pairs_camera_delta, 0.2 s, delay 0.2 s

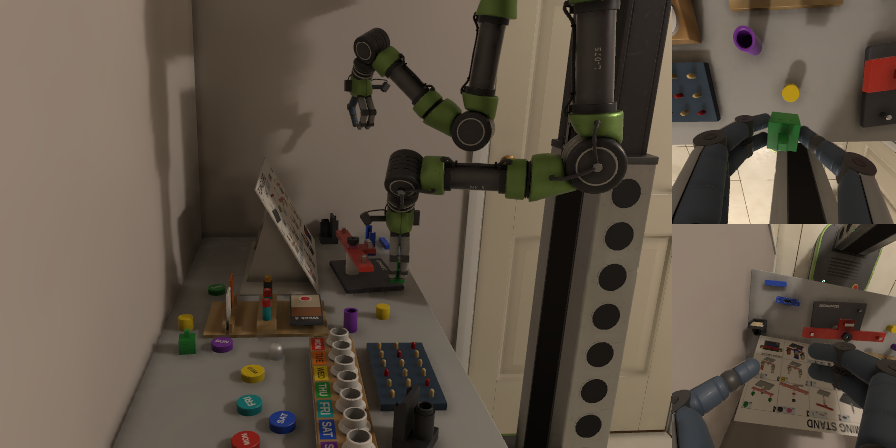R 66 -272 1685, -2 96 28, 34 27 -90, 46, tips 0 -32 130, 12 31 131, -12 31 131. L 134 98 1305, -2 96 26, 5 -26 96, 26, tips 0 21 145, 12 -22 147, -12 -22 146. Base. Camera 578, 2 -96 -28

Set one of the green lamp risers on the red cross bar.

R: position x=+0 y=+0 z=+0 rotation rx=-0.1 ry=+0.0 rz=+0.0 grip=+1 thumb thumb_x=+0 thumb_y=+0 thumb_z=+0 index index_x=+0 index_y=+0 index_z=+0 middle middle_x=+0 middle_y=+0 middle_z=+0 | L: position x=-49 y=-61 z=+80 rotation rx=-0.2 ry=-10.9 rz=-2.8 grip=-15 thumb thumb_x=+0 thumb_y=-17 thumb_z=-6 index index_x=+0 index_y=+14 index_z=-5 middle middle_x=+0 middle_y=+13 middle_z=-4 | base forward=+0 left=+0 turn_left=+0.0
